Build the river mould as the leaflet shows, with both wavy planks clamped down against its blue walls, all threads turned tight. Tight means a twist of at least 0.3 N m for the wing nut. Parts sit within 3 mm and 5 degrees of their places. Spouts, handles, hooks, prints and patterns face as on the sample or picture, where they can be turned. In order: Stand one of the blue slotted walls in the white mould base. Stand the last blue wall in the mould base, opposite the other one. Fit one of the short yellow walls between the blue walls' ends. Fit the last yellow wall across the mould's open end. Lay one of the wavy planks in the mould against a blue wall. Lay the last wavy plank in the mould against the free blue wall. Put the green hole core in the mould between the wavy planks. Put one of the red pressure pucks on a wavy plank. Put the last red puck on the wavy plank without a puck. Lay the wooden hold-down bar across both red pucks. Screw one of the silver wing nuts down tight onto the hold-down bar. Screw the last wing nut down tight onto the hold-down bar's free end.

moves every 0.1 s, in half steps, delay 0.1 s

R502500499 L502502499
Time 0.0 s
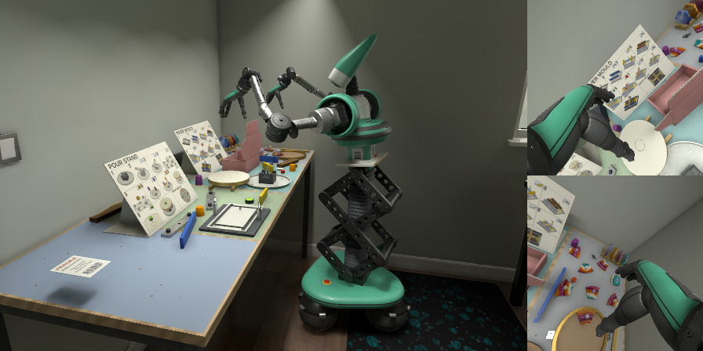C517 R513558796500600500414500552096t515488623i521606624m504606625r487607622l472604602e607552807 L463559688500600499585499448096t515512623i521394624m504394625r487393622l472396602e515561612

R502500499
R501502494498500501500
R499504487491498504500
R497504481484496506500e500504500
R494506474479496509500e502502500
R492504467472496512500e504504501
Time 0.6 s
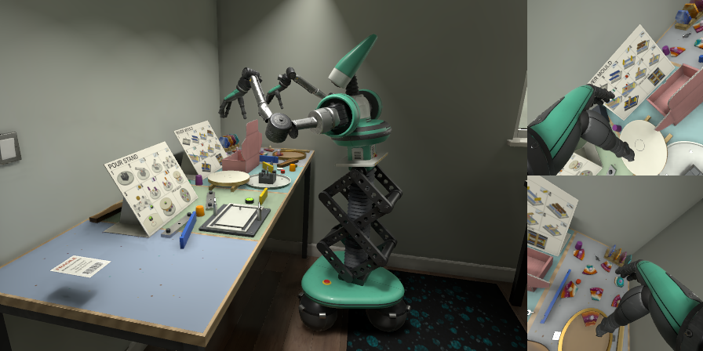C517 R512559793498600494414501550096t515488623i521606624m504606625r487607622l472604602e607552807 L463559688501600499585499448096t515512623i521394624m504394625r487393622l472396602e515561612

R492502459464496514500e507506504
R491500452457496516500e509508504
R493492447451498517500e513510505
R493480443442500517500e515508506
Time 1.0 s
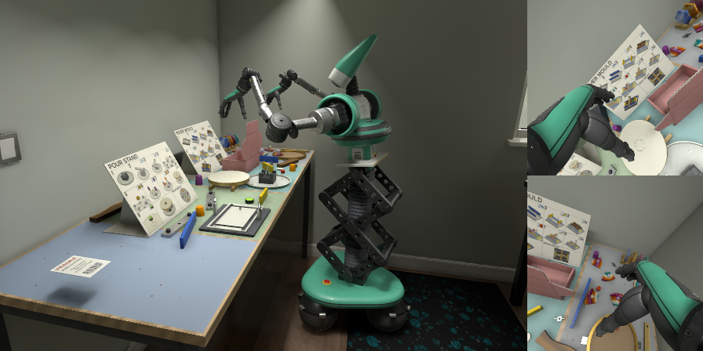C517 R509559784489595470412505547096t515488623i521606624m504606625r487607622l472604602e611553809 L463559688501600499585499448096t515512623i521394624m504394625r487393622l472396602e515561612

R496472441432502516500e517510506
R499458444424506516500e521510507
R502442451416508514500e525512506
R505430462410510513500e525512506
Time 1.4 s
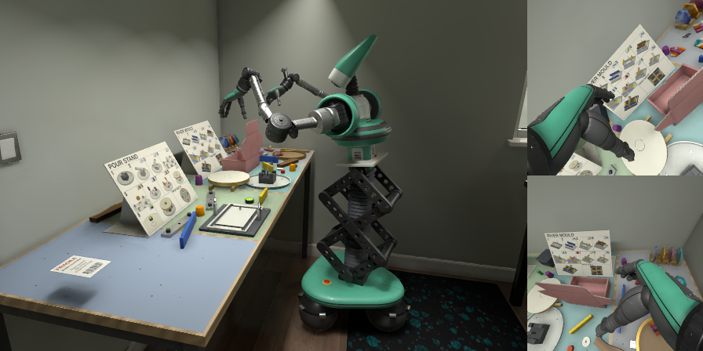C517 R507552771479570432412516544096t515488623i521606624m504606625r487607622l472604602e616554810 L463559688501600499585499448096t515512623i521394624m504394625r487393622l472396602e515561612

R505416479403514511500e527510507
R507410496393518507500e527512507
R510406511385520500500e528516505
R510412525376518492500e528518503
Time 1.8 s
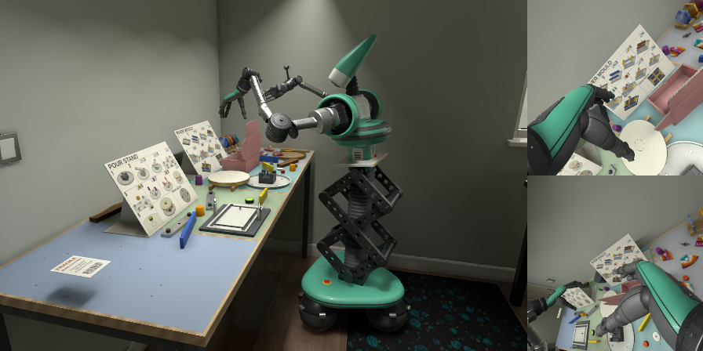C517 R508533765467510406413537534096t515488623i521606624m504606625r487607622l472604602e624556812 L463559688501600499585499448096t515512623i521394624m504394625r487393622l472396602e515561612

R512428534366516486500e524520502
R512452544358514475500e529524501 L505500497
R510478560353512470500e525524500
R507496580349514467500
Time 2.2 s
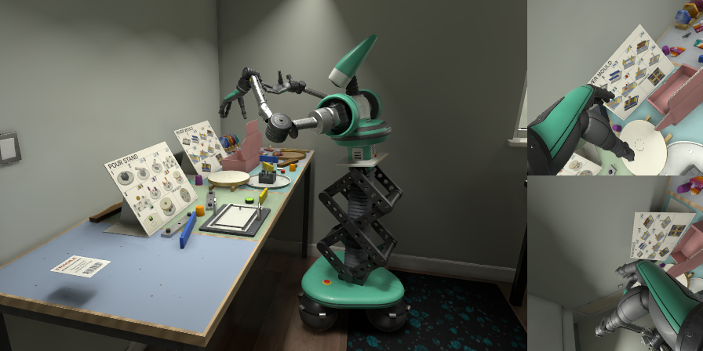C517 R509515773453436439422562496096t515488623i521606624m504606625r487607622l472604602e633559813 L463559688501600499585499448096t515512623i521394624m504394625r487393622l472396602e515561612

R505512598349516467500
R510516612350520471500
R517526615353522476500
R527538608356526481500e502496500
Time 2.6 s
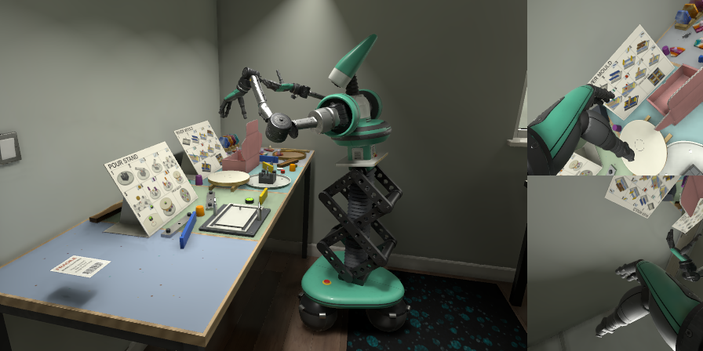C517 R509516797434430527431543442096t515488623i521606624m504606625r487607622l472604602e639560813 L463559688501600499585499448096t515512623i521394624m504394625r487393622l472396602e515560612

R534554589362528483500
R542568564368528482500
R550578539375528482500
R559584521381532481500e502492500
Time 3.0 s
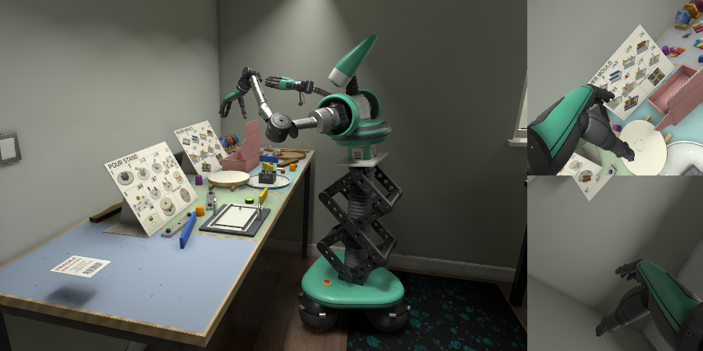C517 R515529818439498580421489440096t515488623i521606624m504606625r487607622l472604602e642559813 L463559688501600499585499448096t515512623i521394624m504394625r487393622l472396602e515560612

R567584504387536481500
R574578493396540481500
R577570488408542481500
R573558487420542482500
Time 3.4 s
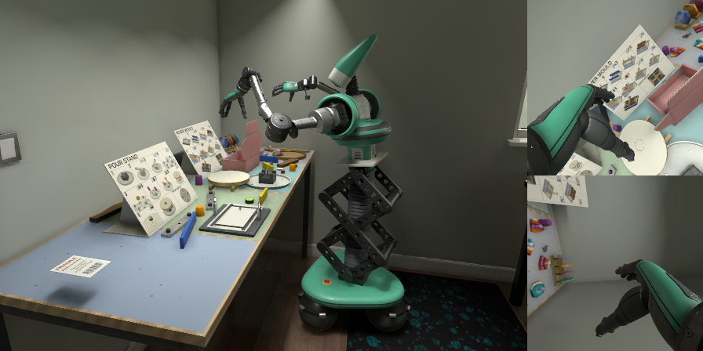C517 R529549819463567565407467481096t515488623i521606624m504606625r487607622l472604602e646557813 L463559688501600499585499448096t515512623i521394624m504394625r487393622l472396602e515560612

R569544488430540485500
R563534487439538487500
R557528485450536488500
R551522486458532488500
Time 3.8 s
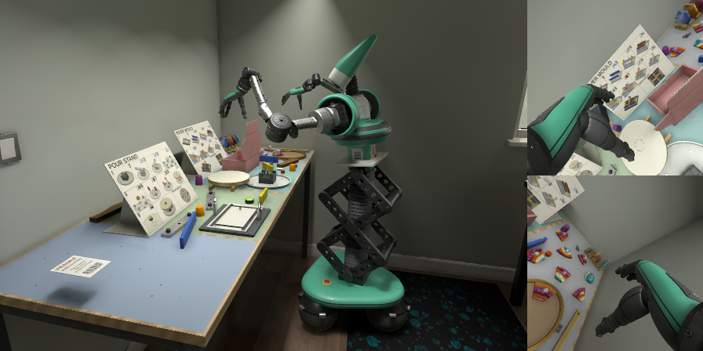C517 R544560815486595529405479524096t515488623i521606624m504606625r487607622l472604602e651556812 L463559688501600499585499448096t515512623i521394624m504394625r487393622l472396602e515560612

R544516488466528488500
R535512490474522489500
R527508490481518493500
R520506493489512495500
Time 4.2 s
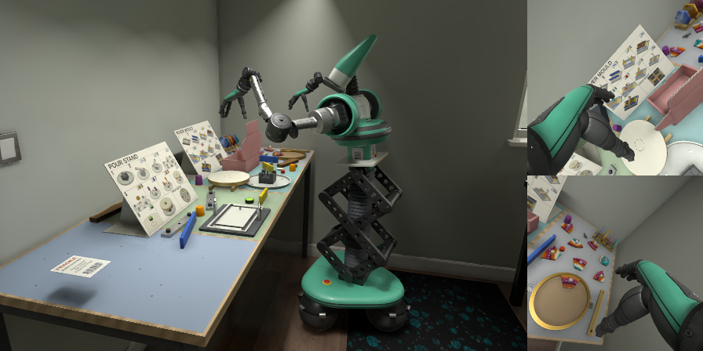C517 R553564812497600505411495546096t515488623i521606624m504606625r487607622l472604602e654555811 L463559688501600499585499448096t515512623i521394624m504394625r487393622l472396602e515560612

R514502495494506499500
hold
hold
hold
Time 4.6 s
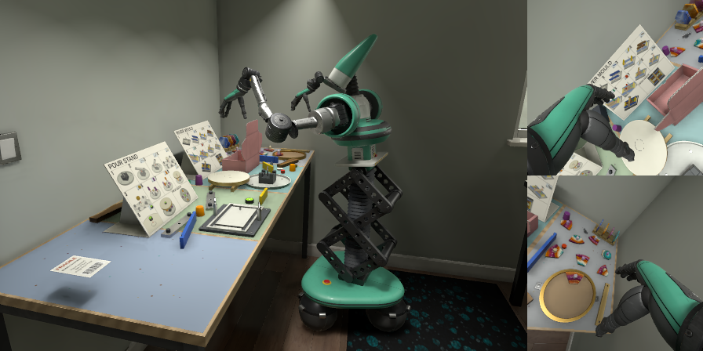C517 R556564811499600499414500552096t515488623i521606624m504606625r487607622l472604602e655555811 L463559688501600499585499448096t515512623i521394624m504394625r487393622l472396602e515560612

hold
hold
R504502499
R505502497
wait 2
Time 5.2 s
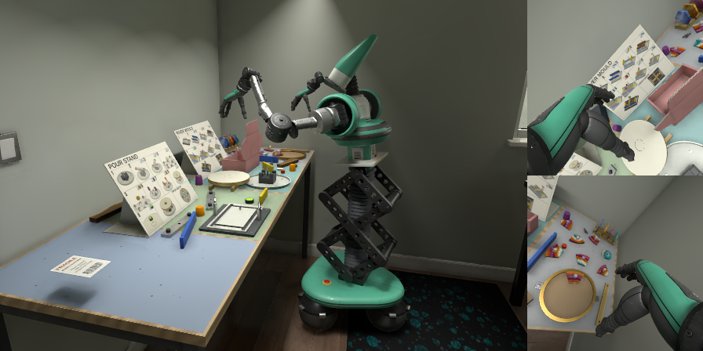C517 R556565811499600499414500551096t515488623i521606624m504606625r487607622l472604602e655555811 L463559688501600499585499448096t515512623i521394624m504394625r487393622l472396602e515560612

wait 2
Ri501500500r500487501l500497502
Ri502500500m501500500r500460494l502476507
Ri502500500m502500500r502439468l506444494
Rm502500500r503449451l507439465
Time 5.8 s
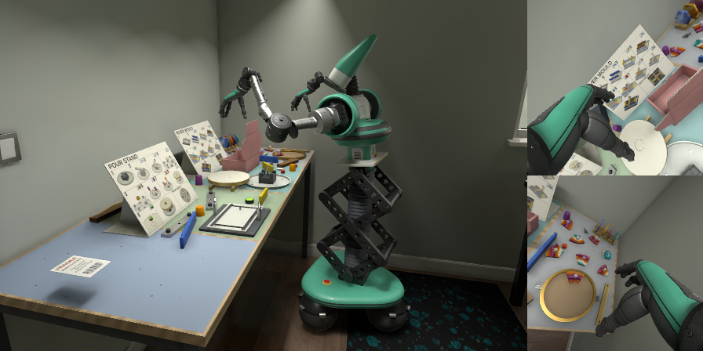C517 R556565811499600499414500551096t515488623i522605624m504606625r487578620l473589608e655555811 L463559688501600499585499448096t515512623i521394624m504394625r487393622l472396602e515560612

Rr502475453l504461454
Rr501495474l502490464
Rr500500490l500501488
Rt500501500i501497501m500499500l501501495 L502502499
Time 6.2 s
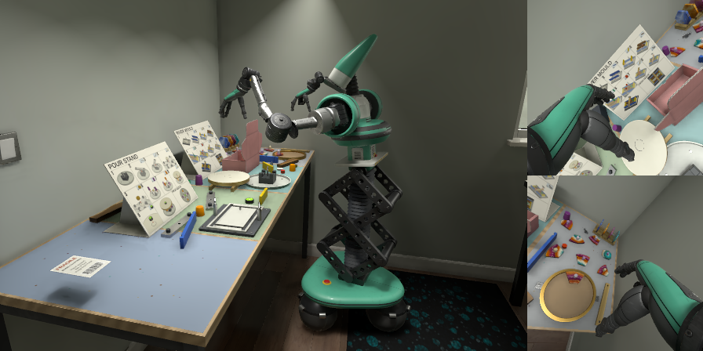C517 R556565811499600499414500551096t515488623i523606624m506606625r490540568l478538563e655555811 L463559688501600499585499448096t515512623i521394624m504394625r487393622l472396602e515560612

R494508492498508500500t500506501i501490501m500493500 L502512490500502500500
R480520483496518499500t500511501i500485501m500488500 L505526481500506500500
R457536465494532499500t500514501i500488500m500488500 L505548462500514500500
R436552449492548498500t500513500i500489500m500488500e390526510 L507572446500520500500
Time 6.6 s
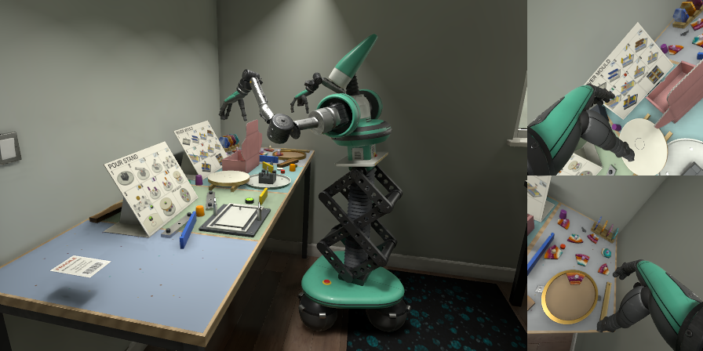C517 R553567809499600497419501559084t515496624i524593626m506597625r490540566l479539560e652556812 L464562685501600499583499445096t515512623i521394624m504394625r487393622l472396602e516561609

R422564440490558500500t500512500i500489500m500488500 L508588432500524500500
R417568436489562501500t500513500i500489500m500488500 L510596426500526500500
R415572434489564503500t500506500i500496500m500490500e361528478 L509594428500526498500
R415570434489566503500t500504500i500497500m500495500e369502470 L510588433502524499500
